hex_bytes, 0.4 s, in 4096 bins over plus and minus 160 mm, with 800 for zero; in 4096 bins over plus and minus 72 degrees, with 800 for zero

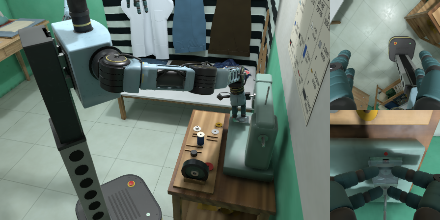R 307 760 953, 19 98 -9, 26 4 97, 17, tips 19 -16 109, 19 17 110, -19 11 107, -19 -11 107. L -154 344 1309, 0 100 0, 48 0 -88, 112, tips 19 66 131, 19 -66 131, -19 -66 131, -19 66 131. Base. Camera 819, -3 59 80, 100 5 0

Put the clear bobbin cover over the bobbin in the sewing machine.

8118008307B2794823FB58008008008007F27F38007F07F18008107F17FF7FC801800800800000800800800800800800800800800800800800800800800
